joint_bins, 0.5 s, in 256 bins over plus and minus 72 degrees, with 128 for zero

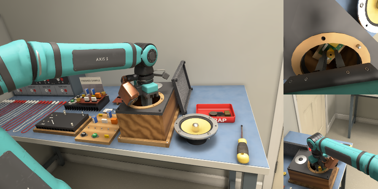R joints 26 -20 123 1 82 -164, 396 -155 93, -7 6 -100, -67 -75 0, 25. Camera -232 -413 476, 84 36 -42, 33 -93 -15

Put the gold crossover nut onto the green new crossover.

132 125 130 134 123 230 3
